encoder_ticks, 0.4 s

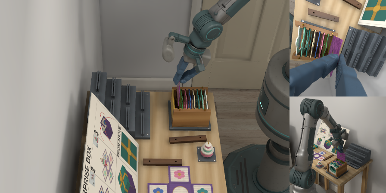R joints -21 15 119 -11 29 116, 518 163 992, 30 2 -95, 95 6 30, 1. Torso joints 158. Camera 576 1346 2122, 3 -69 -72, -100 -7 2
1809,2224,3404,1926,2379,3366,1,158

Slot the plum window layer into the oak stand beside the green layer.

1812,2225,3414,1929,2360,3361,0,158
